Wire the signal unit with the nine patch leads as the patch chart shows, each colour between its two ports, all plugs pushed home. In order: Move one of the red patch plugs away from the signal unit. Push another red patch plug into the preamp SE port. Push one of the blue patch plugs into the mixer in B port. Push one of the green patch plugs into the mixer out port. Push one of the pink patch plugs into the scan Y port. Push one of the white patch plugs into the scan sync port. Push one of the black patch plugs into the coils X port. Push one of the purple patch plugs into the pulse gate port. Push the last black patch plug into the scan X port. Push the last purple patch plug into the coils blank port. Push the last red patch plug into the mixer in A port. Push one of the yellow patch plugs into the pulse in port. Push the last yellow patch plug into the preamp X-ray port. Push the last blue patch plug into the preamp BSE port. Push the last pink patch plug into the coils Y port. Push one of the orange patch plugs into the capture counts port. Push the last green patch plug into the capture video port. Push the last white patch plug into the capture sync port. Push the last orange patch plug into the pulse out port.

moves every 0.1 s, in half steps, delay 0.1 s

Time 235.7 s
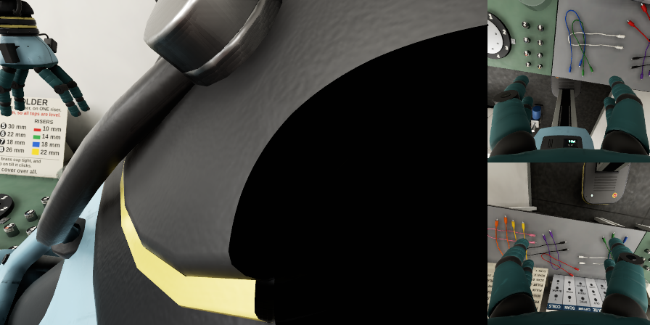C529 R487547330500600500400500493112t519434631i519566631m481566631r481434631e508512259 L399544372500600500600500507112t519566631i519434631m481434631r481566631e356512313

R497498497 L497500497
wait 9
R499496497 L497494497
R499486497e501486503 L497484497e502488501
R499470497e501472503 L499470497e502474501
R499454497e499454502 L499456497e502456501
R497440497e499444502 L497442497e506452502
R497432497e497440503 L497432497e510450502
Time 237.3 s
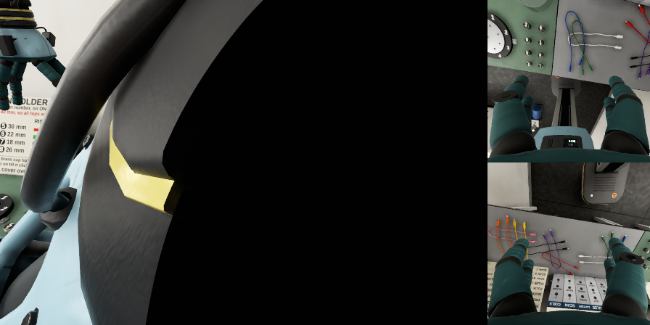C529 R487544330500600500400500493112t519434631i519566631m481566631r481434631e508509259 L399540373500600500600500507112t519566631i519434631m481434631r481566631e356509313

R497430497e497440503 L497430497e510450502
R499436497e499440504 L497436497e508448503
R499442497e499442502 L497442497e502446501
R498444499e499444502 L497446497e502446501
R496444499e499446502 L497446497e502448501
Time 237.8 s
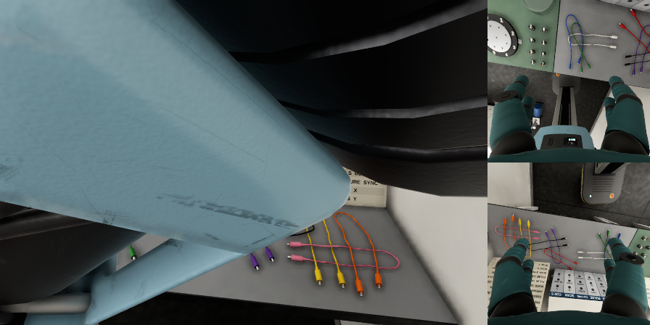C529 R487530330500600500400500493112t519434631i519566631m481566631r481434631e507497259 L399527372500600500600500507112t519566631i519434631m481434631r481566631e357498313

R497446497e501446503 L497446497e502448501
R497446497e502446501 L499446497e501448503
R499444497e502444501 L499444497e501446503
R499440497e499442502 L497442497e502444501
R497444497e499444502 L497444497e500444500
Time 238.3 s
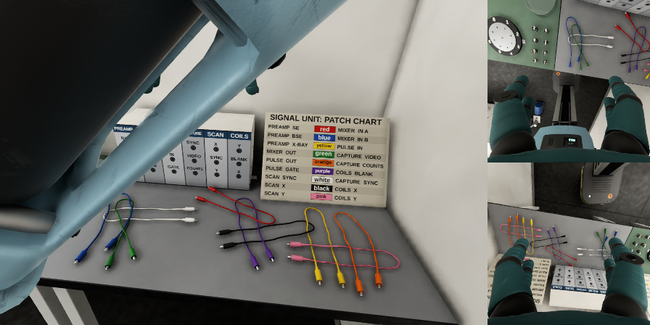C529 R487518330500600500400500493112t519434631i519566631m481566631r481434631e507483259 L399514373500600500600500507112t519566631i519434631m481434631r481566631e357484313

R497452497e502448501 L497454497e494442500
R497468497e504462500 L498468495e494454500
hold
hold
hold
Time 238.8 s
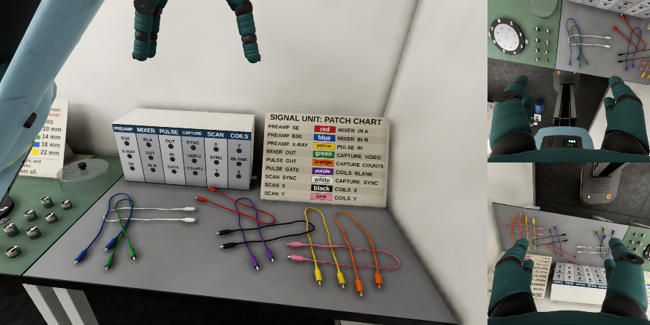C529 R487511330500600500400500493112t519434631i519566631m481566631r481434631e508476259 L399507372500600500600500507112t519566631i519434631m481434631r481566631e356475313

hold
B501498503
B504493513
B508485529
B513477545
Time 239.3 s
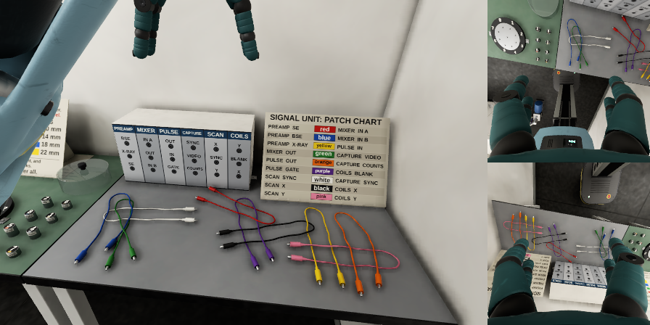C529 R486510334500600500401500489112t519434631i519566631m481566631r481434631e510476265 L396507373500600500599500511112t519566631i519434631m481434631r481566631e357476313

L502502505 B518471557
B522466566
B524463572
B524462574
B522464571
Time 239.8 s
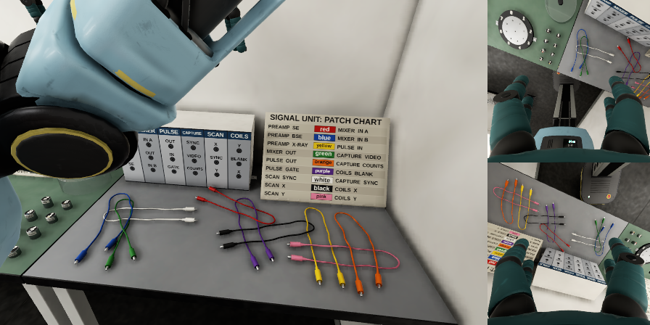C529 R481511367500600500406500466112t519434631i519566631m481566631r481434631e519476304 L384507384500600500594500534112t519566631i519434631m481434631r481566631e359476315

B520468564
B517473554
B512480540
B507488524
hold
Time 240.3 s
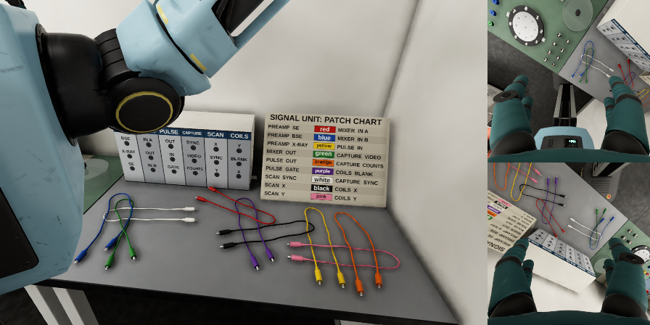C529 R471511388500600499413500451112t519434631i519566631m481566631r481434631e520476330 L373507388500600500587500549112t519566631i519434631m481434631r481566631e360475315

hold
hold
hold
hold
hold
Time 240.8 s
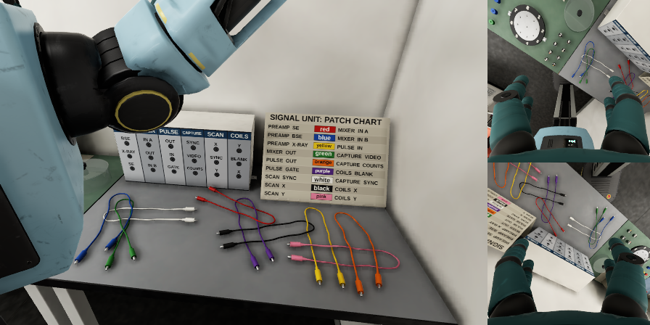C529 R470510387500600500413500450112t519434631i519566631m481566631r481434631e520476333 L372507387500600500587500550112t519566631i519434631m481434631r481566631e360475315

hold
hold
hold
hold
hold
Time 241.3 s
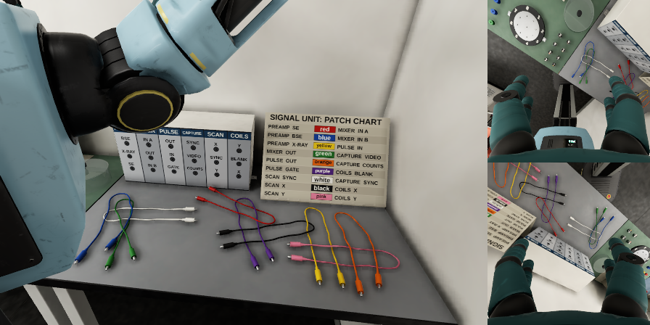C529 R470511388500600500413500450112t519434631i519566631m481566631r481434631e520476333 L372507387500600500587500550112t519566631i519434631m481434631r481566631e360475315

hold
hold
R499510504501496498500
R494532517500488496500e502514535
R491564535496478492500e506530564
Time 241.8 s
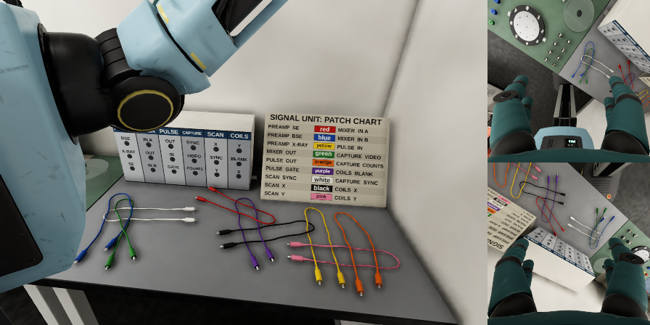C529 R470512388501600500414500449112t519434631i519566631m481566631r481434631e520476333 L372507387500600500587500550112t519566631i519434631m481434631r481566631e360476315

R486600555495466490500e508552593
R482636566493456489500e508576610
R478670566494448493500e511606615
R474696559496446499500e513638609
R474716542499446504500e517666587
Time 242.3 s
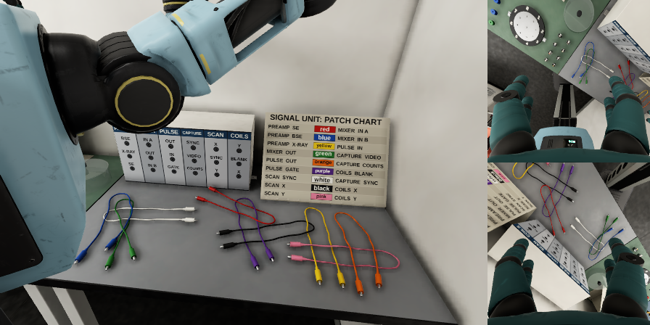C529 R467540402508600496434502425112t519434631i519566631m481566631r481434631e522492355 L372507388500600500587500550112t519566631i519434631m481434631r481566631e360476315

R478726520499452508500e516688559
R486726497501460513500e521698518
R497714480503470514500e520694480
R513694464506480513500e521676444
R524666453507488509500e518646423
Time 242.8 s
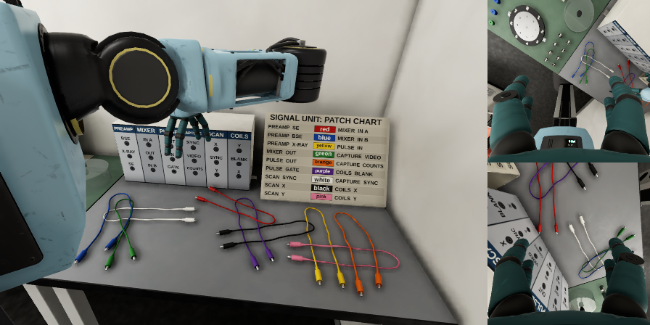C529 R464581404502600496455497410112t519434631i519566631m481566631r481434631e525522362 L372507388500600500587500550112t519566631i519434631m481434631r481566631e360475315

R531636450507494505500e513612418
R534604453506498500500e512580421
R528572464e508552439
R519542477505500498500e504530461
hold
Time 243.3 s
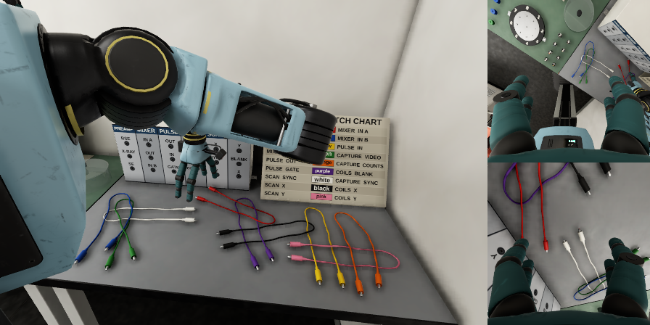C529 R470606395499600499459499409112t519434631i519566631m481566631r481434631e528545346 L372507387500600500587500550112t519566631i519434631m481434631r481566631e360476315

hold
hold
R500498496
hold
R501498498t500504500i500495500m500495500r500505500 L498498495
R502504511t500512500i500488500m500488500r500512500 L489500496500498500500
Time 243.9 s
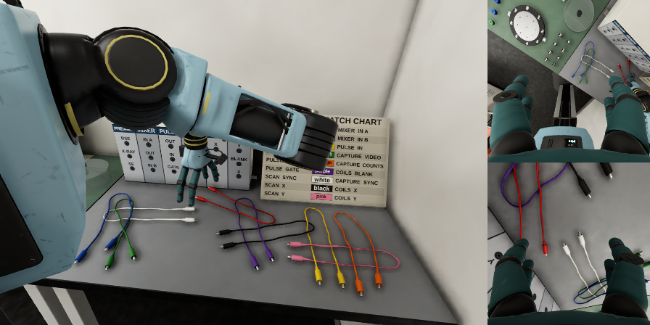C529 R471607395500600500459500409112t519434631i519566631m481566631r481434631e528547344 L372507387500600500587500550112t519566631i519434631m481434631r481566631e360476315

R503514531499500497500t500512500i500488500m500488500r500512500 L476502495500494500500
R508544560t500511500i500489500m500489500r500511500 L444516496500488500500e459502495
R512576583498500495500t500511500i500489500m500489500r500511500e464512561 L414532496500480500500
R514598582t500511495i500489497m500489497r500511497 L394556493500476500500
R511602564500500496500t500511490i500489492m500489492r500511492 L389578489500474500500
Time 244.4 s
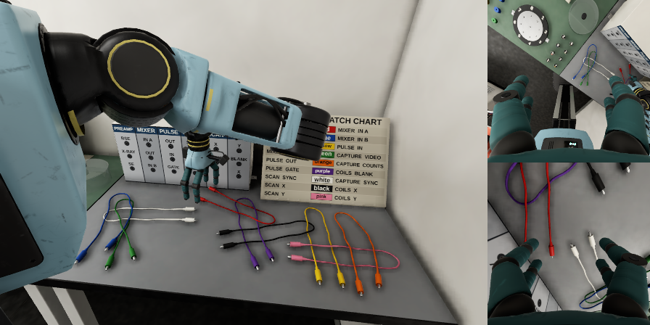C529 R472614403501600499459499409083t519451631i519550631m481550632r481450632e525546351 L365509387500600500584500554112t519566631i519434631m481434631r481566631e355476314

R504582536t500516482i500486485m500486485r500514485 L397594483500476500500e410514473
R501554513t500514485i500485483m500485483r500515483 L407606481500478500500e410526477
R499526502t500510489i500488487m500488487r500512487 L418610480500482500500e415536481
R501510498503500499500t500509494i500491490m500491490r500509490 L428610482502482501500e428538486
Rt500502498i500492495m500492495r500508495 L442598485502486501500e440538489
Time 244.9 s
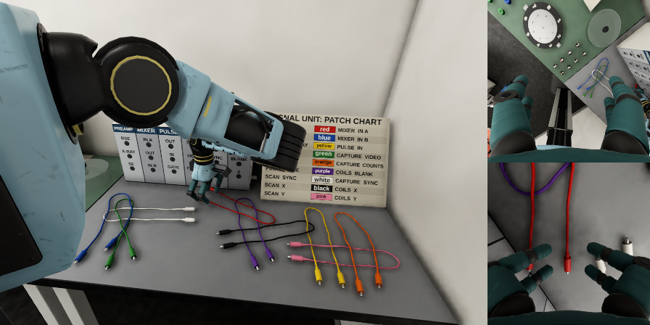C529 R473629411503600498459499409041t519473612i519529614m481529614r481471614e518555355 L345528385500600499574500568112t519566631i519434631m481434631r481566631e337478309

R499500497t500503499i500498498m500498498r500502498 L456580486500490500500e452536493
Rt500502500i500497499m500497499r500503499 L472554490500494500500e467528496
Rt500502498i500497498m500497498r500503498 L484532492
Rt500504497i500493496m500493496r500507496
Rt500502499i500498499m500498499r500502499
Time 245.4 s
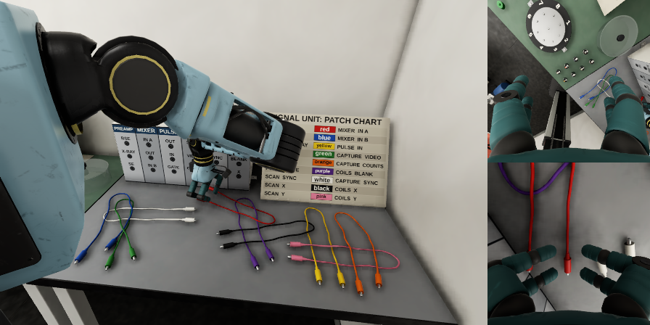C529 R473629411503600498459500409028t519478609i519523609m481523609r481478609e518555354 L336544384500600500569500573112t519566631i519434631m481434631r481566631e327485307

Rt500503499i500496498m500496498r500504498
Rt500499502i500502502m500502502r500498502
L497500497
hold
hold
hold
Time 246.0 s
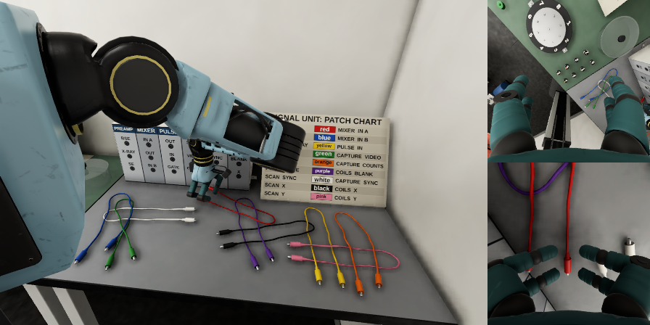C529 R473629411503600498459500409025t519479609i519521609m481521609r481479609e518555354 L335545384500600500569500573112t519566631i519434631m481434631r481566631e327485307

R500498496 L498498493
R500496496
L498498493
hold
hold
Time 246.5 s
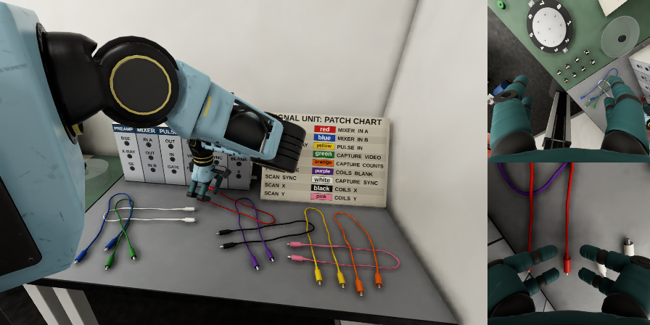C529 R473629411503600498459500409025t519479609i519521609m481521609r481479609e518555354 L335544383500600500569500573112t519566631i519434631m481434631r481566631e326485307

hold
R501506498
R500514500
R500524500
R499530502
R500530500
R498526499
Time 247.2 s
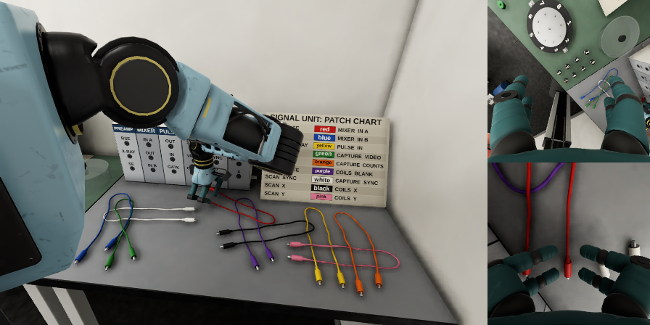C529 R473633411503600498459500409025t519479609i519521609m481521609r481479609e517557354 L335544383500600500569500573112t519566631i519434631m481434631r481566631e326485307

R499518497
R501512498
R501506498
hold
hold
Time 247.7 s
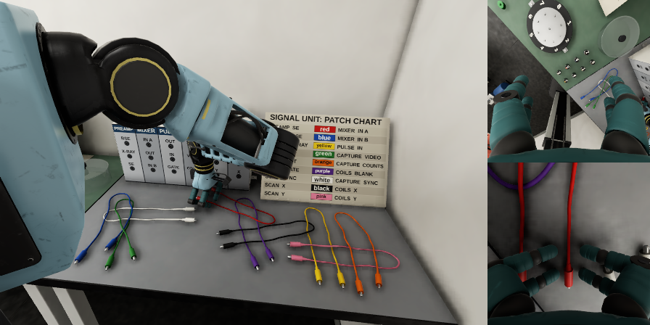C529 R473637412503600498459500409025t519479609i519521609m481521609r481479609e516559354 L335544383500600500569500573112t519566631i519434631m481434631r481566631e326485307

hold
Rt500505500i500495500m500495500r500505500
R500504496
Rt500505500i500495500
R500504496t500505500i500495500m500496501r500504501
R501506496t500505500i500495500m500496501r500504501
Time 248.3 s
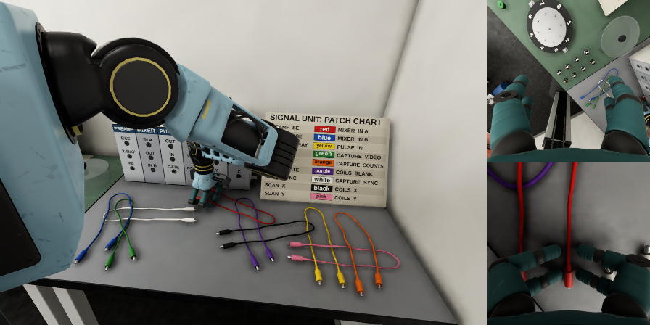C529 R473637412503600499459500409016t519484609i519517609m481517608r481484608e516559354 L335544383500600500569500573112t519566631i519434631m481434631r481566631e326485307

Rt500505500i500495500m500496501r500504501
R501508496500500500500t500505500i500495500m500496501r500504501
Rt500505500i500495500m500501501r500499501
Rt500505500i500495500m500502501r500498501
Rt500505500i500495500
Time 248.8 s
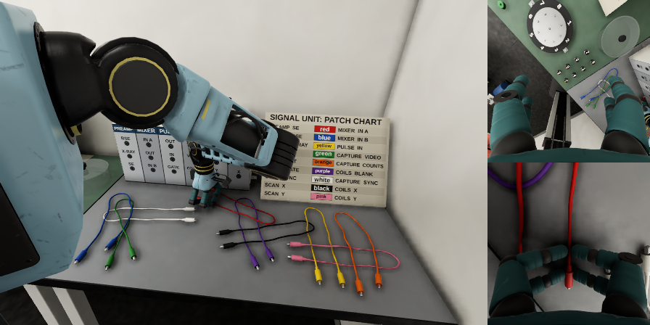C529 R473637412503600499459500409000t519493609i519509609m481513608r481487608e516559354 L335544383500600500569500573112t519566631i519434631m481434631r481566631e326485307

Rt500503500i500497500
Rt500504497i500493495m500493497r500506497
Rt500508492i500487489m500487491r500513491
R501506496t500511490i500483484m500483487r500517487
R501498496
R501490496i500484487m500485489r500515489
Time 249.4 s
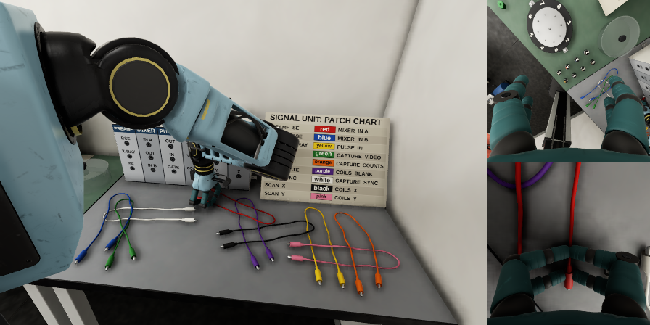C529 R473637412503600499459500409000t519495607i519507608m481511606r481489606e516559354 L335544383500600500569500573112t519566631i519434631m481434631r481566631e326485307

R500478496
R499464497
R499456497
R499458497
R501466498
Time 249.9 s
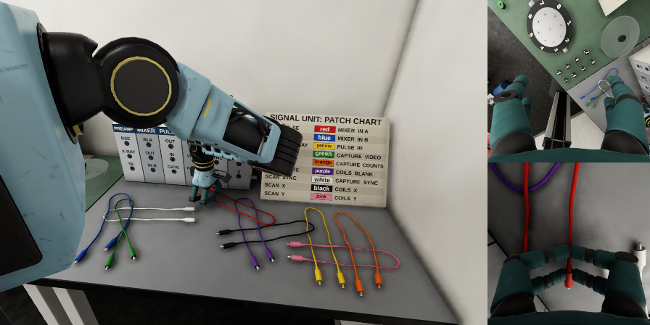C529 R473632412503600499459500409000t519495608i519506608m481511607r481489607e518556354 L335544383500600500569500573112t519566631i519434631m481434631r481566631e326485307

R501476498
Ri500485486m500485488
hold
hold
hold
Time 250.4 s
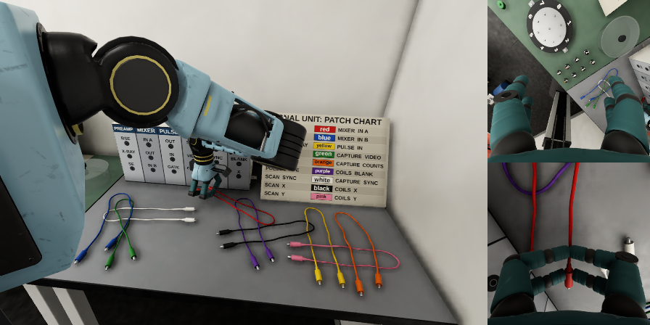C529 R473628412503600499459500409000t519495608i519506608m481511607r481489607e519554355 L335544383500600500569500573112t519566631i519434631m481434631r481566631e326485307

R498494489500496500500
R496490477500492500500
R493484455500482500500
R489480432500472500500
R483478415500464500500
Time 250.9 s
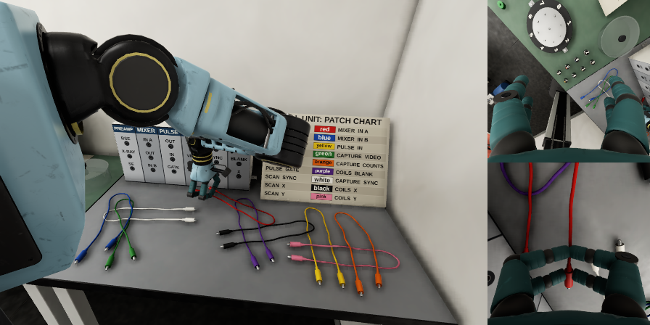C529 R472626406503600499467500406000t519495608i519506608m481511607r481489607e522550353 L335544383500600500569500573112t519566631i519434631m481434631r481566631e326485307

R479482407500462500500e529458485
R475488406498462499500e524464487
R473496405498462499500
R471506404498460499500
R473514407498458499500
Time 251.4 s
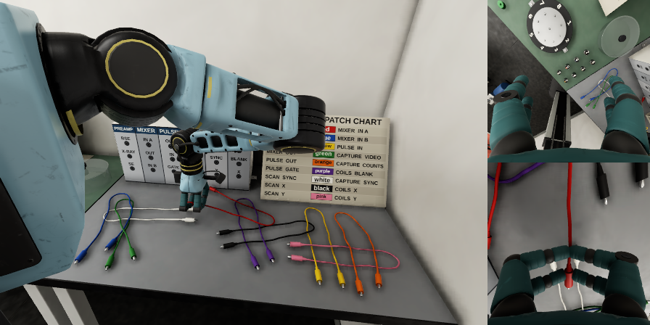C529 R468624390504600500491501400000t519495608i519506608m481511607r481489607e526543351 L335544383500600500569500573112t519566631i519434631m481434631r481566631e326485307

R474526416497456501500
R477536425497456501500
R482542444499460502500
R486542463500468500500
R494530481500478500500
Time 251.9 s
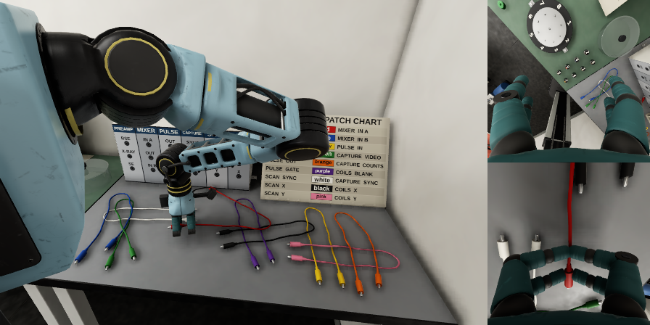C529 R463631375503600501521500402000t519495608i519506608m481511607r481489607e527545349 L335544383500600500569500573112t519566631i519434631m481434631r481566631e326485307

R497520490
hold
R499504497500498500500
hold
hold
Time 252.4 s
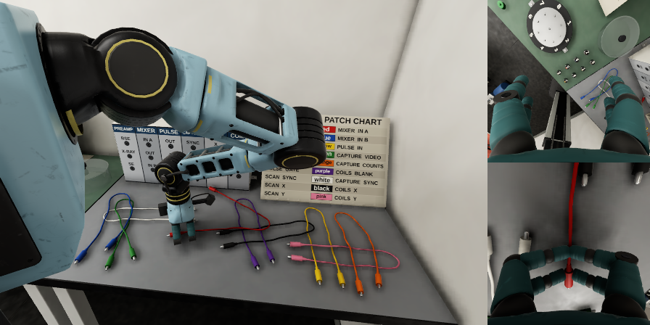C529 R463635373504600501528500404000t519495607i519506608m481511607r481489607e526548348 L335544383500600500569500573112t519566631i519434631m481434631r481566631e326485307

hold
R501496498t500508493i500487488m500487489r500514489
Rt500498498i500497495m500495496r500505496
R501494498t500488501i500510500m500506501r500494501
Rt500484502i500515502m500510502r500490502
R499494497t500486502i500515502m500510502r500490502
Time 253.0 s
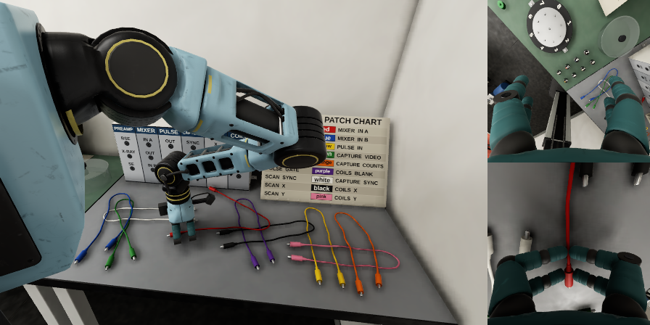C529 R463634373504600501528500404012t519485608i519513608m481515608r481485608e526548348 L335544383500600500569500573112t519566631i519434631m481434631r481566631e326485307

Rt500493501i500508501
R499492497t500499500m500502500r500498500
R499488497
R500482496
R500478496
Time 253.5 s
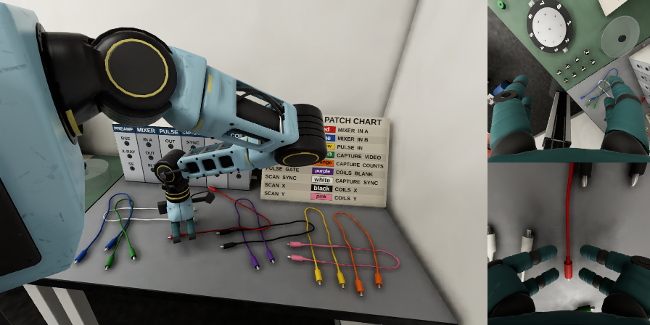C529 R463633373504600501528500404026t519479609i519521609m481521609r481479609e526547348 L335544383500600500569500573112t519566631i519434631m481434631r481566631e326485307

R501478498
R501480498
hold
R499492497
hold
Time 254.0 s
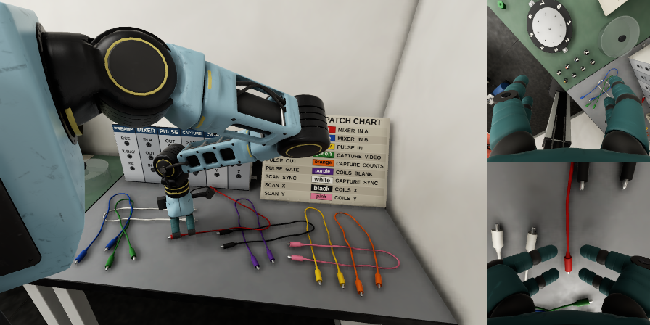C529 R463629373504600501528500404026t519479609i519521609m481521609r481479609e527543350 L335544383500600500569500573112t519566631i519434631m481434631r481566631e326485307

hold
hold
R508494507502508501500
R518490520502518501500
R541484545504538500500
R558480568506554502500e513440511
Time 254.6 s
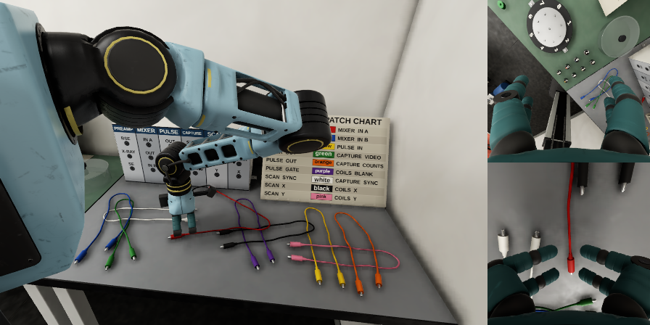C529 R465628376503600501519501402026t519479609i519521609m481521609r481479609e528539351 L335544383500600500569500573112t519566631i519434631m481434631r481566631e326485307

R572480588508566503500e516466487
R581486598509570503500e518498464
R586492602509570503500
R590498604509572503500
R586506602509574505500
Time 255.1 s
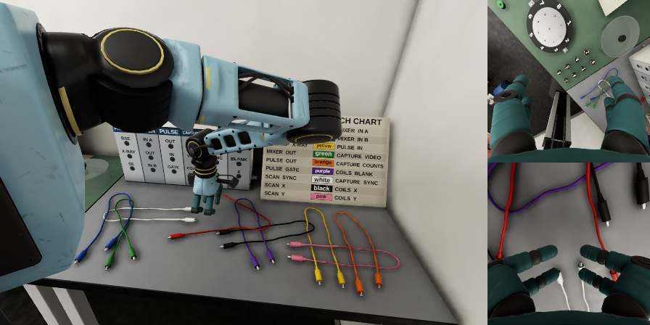C529 R480626394502600505477505403026t519479609i519521609m481521609r481479609e530536347 L335544383500600500569500573112t519566631i519434631m481434631r481566631e326485307

R580512596509576505500
R563518577508574507500
R546520555509566505500e490516511
R527518531507548505500
R514514514506530502500
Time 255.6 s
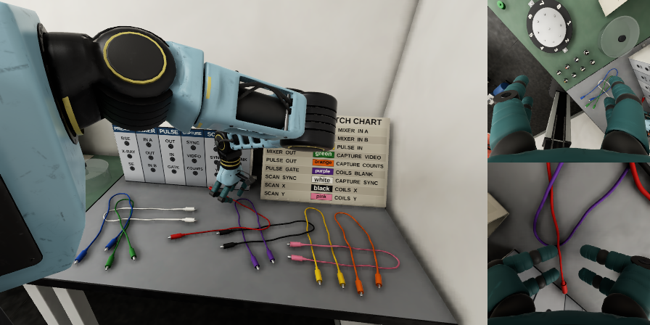C529 R494629411501600508432507427026t519479609i519521609m481521609r481479609e529541347 L335544383500600500569500573112t519566631i519434631m481434631r481566631e326485307

hold
hold
hold
hold
R499498497m500496503r500504503
hold
